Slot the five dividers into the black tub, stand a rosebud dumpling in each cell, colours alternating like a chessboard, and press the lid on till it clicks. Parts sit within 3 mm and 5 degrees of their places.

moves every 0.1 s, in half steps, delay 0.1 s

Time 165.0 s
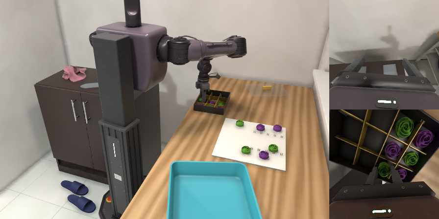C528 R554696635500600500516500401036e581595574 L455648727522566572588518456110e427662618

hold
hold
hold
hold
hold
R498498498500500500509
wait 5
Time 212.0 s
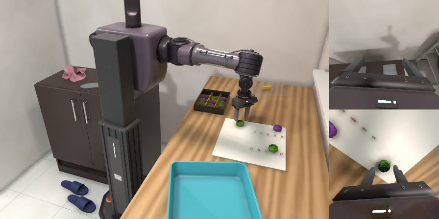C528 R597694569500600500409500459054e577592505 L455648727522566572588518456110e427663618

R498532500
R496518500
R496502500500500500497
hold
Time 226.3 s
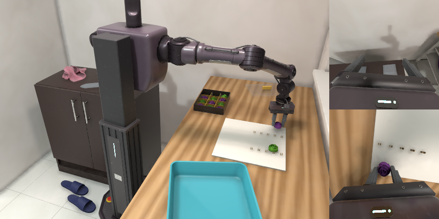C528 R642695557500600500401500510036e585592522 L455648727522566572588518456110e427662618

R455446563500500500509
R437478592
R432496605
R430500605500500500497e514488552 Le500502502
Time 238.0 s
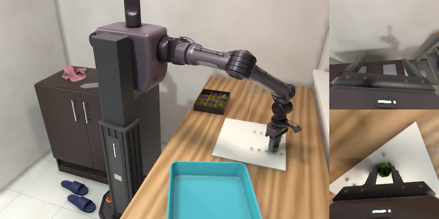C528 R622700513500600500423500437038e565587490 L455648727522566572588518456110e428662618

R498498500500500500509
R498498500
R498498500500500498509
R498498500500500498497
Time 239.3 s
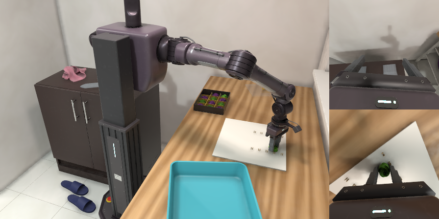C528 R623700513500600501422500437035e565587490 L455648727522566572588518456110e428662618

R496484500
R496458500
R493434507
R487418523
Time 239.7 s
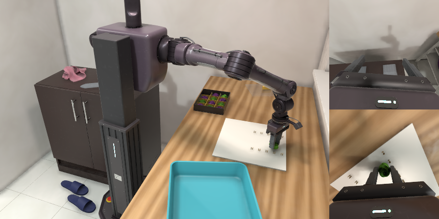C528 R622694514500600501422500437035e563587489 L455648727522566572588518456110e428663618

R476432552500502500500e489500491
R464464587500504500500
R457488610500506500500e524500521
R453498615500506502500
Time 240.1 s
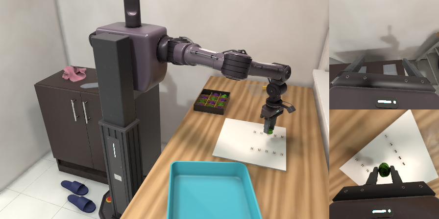C528 R617682528501600501421501439035e561586486 L455648726522566572588518456110e428662618

R451500615500506502500
R453498615500506500500
R453498613500506500500
R453498613500506500500
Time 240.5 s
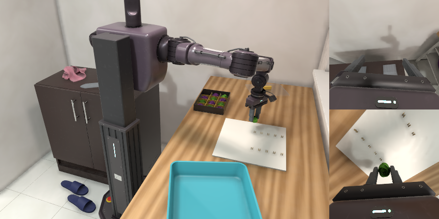C528 R608682551500600500418500442035e569587494 L455648727522566572588518456110e428662618

R453498615502506500500
R451500613502506500500
R451500613500504500500
R453498613500504500500
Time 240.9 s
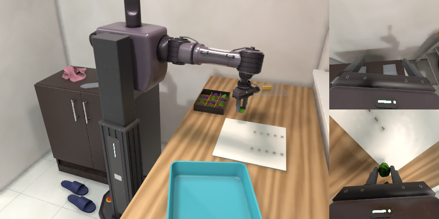C528 R596683580500600500416500446035e579591509 L455648727522566572588518456110e428662618

R453498613500506500500
R453498615500506500500e526512610
R451498615502506500500e519498621
R453496615502506500500e508484624
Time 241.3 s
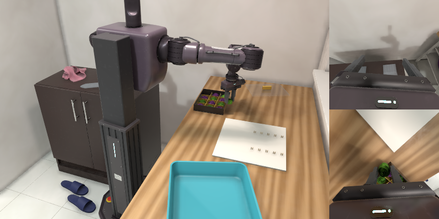C528 R586683606500600500413500450035e587595532 L455648727522566572588518456110e427662618

R453496611500506498500e498472627
R451498611500506498500e481464629
R453498613502506500500e470472625
R455498614502506500500e460490620 Le504498502
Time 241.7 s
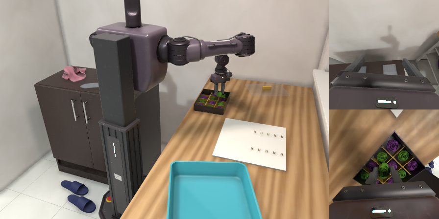C528 R577683629500600500411500454035e586589560 L455648727522566572588518456110e427663618

R453498609500506500500e453500613
R454498607e437494614 Le506496499
R462508588502504498500e439500592
R475516558
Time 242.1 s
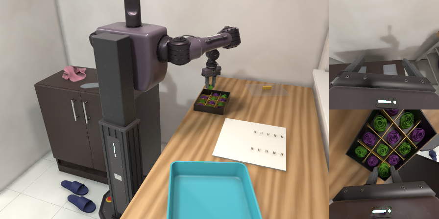C528 R567683657500600500409500458035e575587586 L455648727522566572588518456110e427662618

R487518527
R497510506
hold
hold
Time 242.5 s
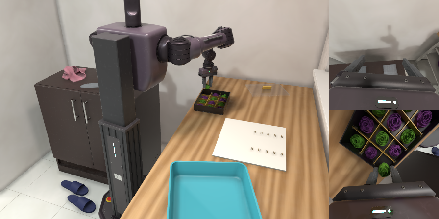C528 R564686663501600501409501459035e570589593 L455648727522566572588518456110e427662618

hold
hold
hold
hold
R501500494
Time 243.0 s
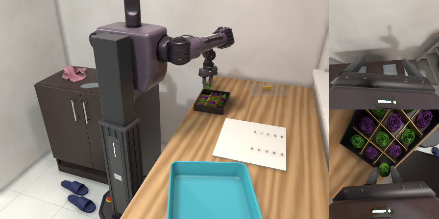C528 R564686663501600501409501459035e570589593 L455648727522566572588518456110e427662618

hold
hold
hold
R500512498
R500526498500502500500
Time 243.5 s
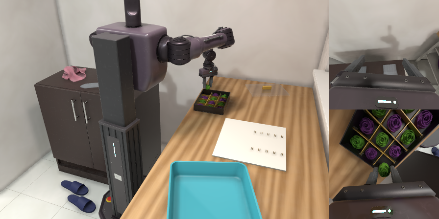C528 R564687662500600501409501459035e570589593 L455648727522566572588518456110e427662618

R498530498
R498526500500500500500
R498524498
R500522498
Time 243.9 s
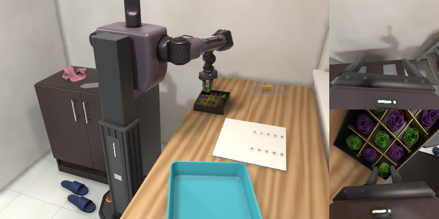C528 R565692662500600500409500460035e569593594 L455648727522566572588518456110e427662618

R500512498
hold
hold
hold
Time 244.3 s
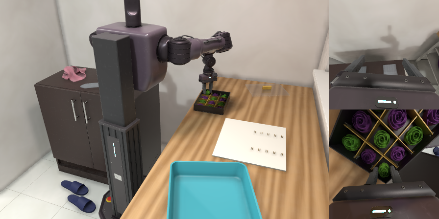C528 R565696662500600500409500459035e568595595 L455648727522566572588518456110e427662618

hold
hold
hold
hold
R498498498500500500510
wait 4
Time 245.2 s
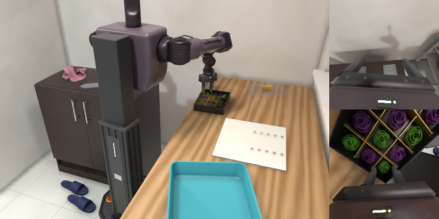C528 R565696662500600500409500459045e568595595 L455648727522566572588518456110e427662618

hold
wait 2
R500476498
R498452496500496500497
R497450492500472500500
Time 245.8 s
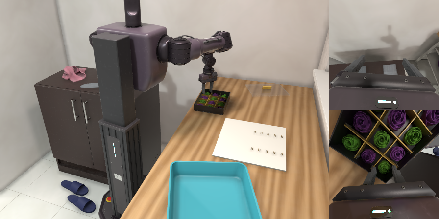C528 R565694662500600500409500459045e568594594 L455648727522566572588518456110e427662618

R498462486500448500500
R498476482500436500497e503470494
R498486482500432500500e505472492
R496492481500432500497e503478494
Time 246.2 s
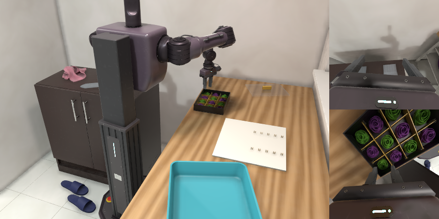C528 R564686660500600500423500436039e571586592 L455648727522566572588518456110e427663618

R494492483500432500500
R496492483500432500497
R496492481500434500500
R498494484500446500500
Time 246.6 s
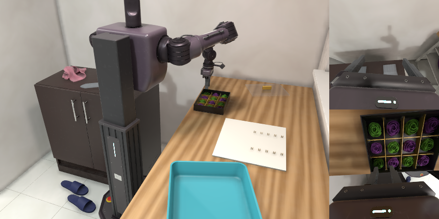C528 R564684657500600500466500406033e572581590 L455648727522566572588518456110e427663618

R497496490500462500500
R497498494500480500500
hold
R500498498
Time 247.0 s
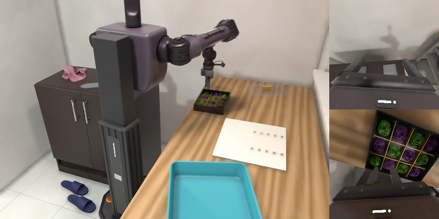C528 R563684654500600500503500400033e572579588 L455648727522566572588518456110e427663618

R500498498500500500500
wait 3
R500498498
R501498494 B500500502
R503498492500502500500 B500500503
R505498491 B501500505
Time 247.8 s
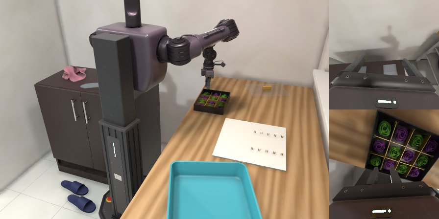C528 R563683654500600500504500400033e573579588 L455648727522566572588518456110e427663618

R505498489500502498500 B501500506
R508500487500504498500 B501500507
R508500483500504500500 B501499508
R511498481500504500500 B501499510
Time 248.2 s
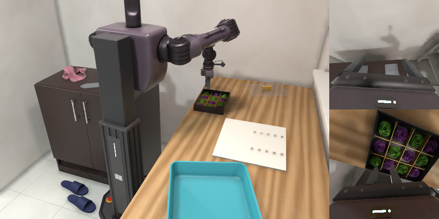C528 R563684654501600500503500400033e574579589 L452648727521566572589518458110e426663618

R513498480500504500500 B501500511
R513498478500504500500 B501500512
R512498478500506500500e508492485 B501499513
R512498476500506500500 B501499514
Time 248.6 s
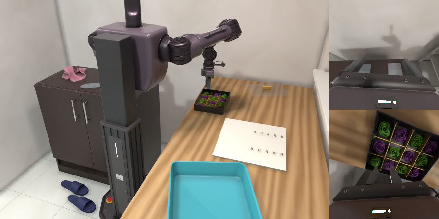C528 R564683654500600500504500400033e576578589 L447648727518566573590518461110e424663617

R517498473500506500500 B501500515
R518500471500506500500 B501500516
R518498471500506500500 B502499517
R519498469500508500500 B502499518
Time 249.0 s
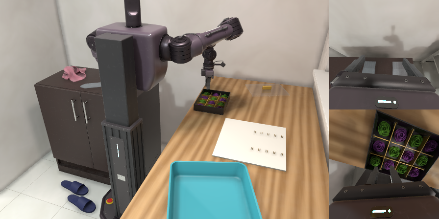C528 R563684654500600500503500400033e578577590 L439648727515566574592518465110e422663616

R522500468500508500500 B502499519
R523500466500508500500 B502499519
R522498464500508500500 B502499520
R523498463500508500500 B502500521
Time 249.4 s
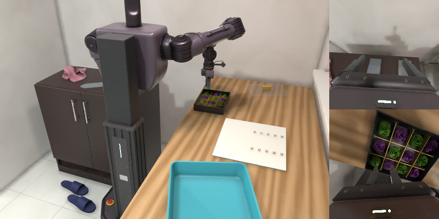C528 R564684654500600500503500400033e581577591 L430648726511566574594518471110e420663614

R524498461500508500500 B502500522
R523498461500508500500 B502499522
R523498461500510500500 B502499522
R527498461498510499500 B502499523
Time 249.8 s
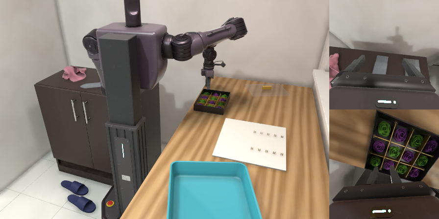C528 R563683654500600501504501400033e584578591 L420648725506566575596518477110e417663613

R526498458498510499500 B502499524
R524498460500510500500e514498465 B503499524
R526498459500510500500 B503499524
R526498461500508500500 B502499524
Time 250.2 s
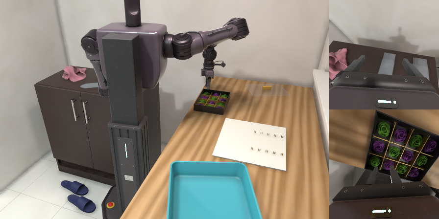C528 R564683654500600500503500400033e586578593 L409648722500566575597518484110e414663610

R526500457500508500500 B502499524
R525498457501510498500 B502499524
R525498459500510500500 B502499524
R526498459500510500500 B503499524
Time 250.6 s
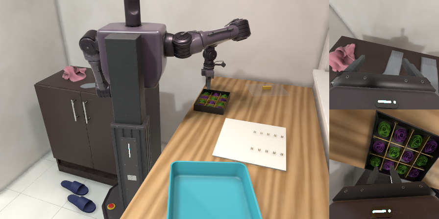C528 R564683654500600500503500400033e589580593 L397648719494566575598518492110e411663608

R525498459498510499500 B503500523
R525498461500510500500 B502500523
R524498461500508500500 B502499523
R524498458500508500500 B502499523
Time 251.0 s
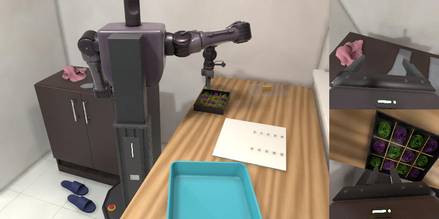C528 R564683654500600500503500400033e590583592 L386648715489566574598518499110e408663605

R525498462501510498500 B502499522
R523498462500510500500 B502499522
R521498463498508499500 B502499521
R520500465498508499500 B502499520
